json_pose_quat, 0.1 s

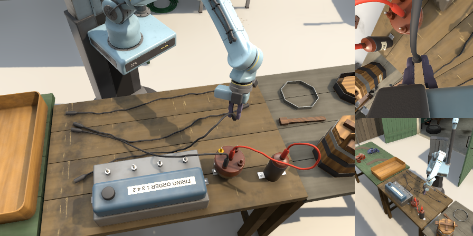R 741 -12 183, 30 -29 -91, -90 -41 -17, 15. Base. Camera 1018 -512 923, -44 38 -82, 66 76 0
{"arm": {"position": [0.741, -0.012, 0.183], "rotation": [0.036, 0.812, -0.543, 0.211], "gripper": 0.015}, "base": [0.000, 0.000, 0.000]}

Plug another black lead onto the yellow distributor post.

{"arm": {"position": [0.745, -0.040, 0.187], "rotation": [0.080, 0.824, -0.499, 0.257], "gripper": 0.000}}
